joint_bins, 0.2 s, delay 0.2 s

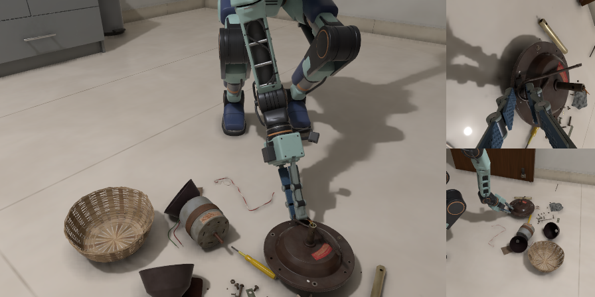R joints 29 110 15 78 -27 -38 64, 526 -32 71, 62 15 -77, 75 19 64, 22. Torso joints 5. Camera 1139 -259 636, -85 7 -53, 8 100 0

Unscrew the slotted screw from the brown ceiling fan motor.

128 128 128 128 128 128 128 41 128
